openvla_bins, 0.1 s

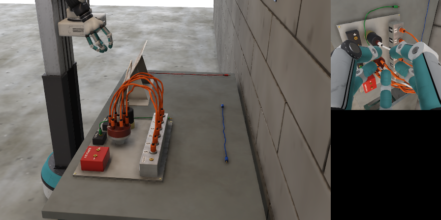R -279 -297 1727, 51 81 28, 37 9 -93, 30, tips 0 -23 146, 22 -7 147, 13 19 147, -13 18 146, -22 -7 146. Base. Camera 832, 0 -91 -42

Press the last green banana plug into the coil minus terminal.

136 135 130 132 140 134 49 128 128 128 128 128 128 128 128 128 128 128 128 128 128 128 128 128 128
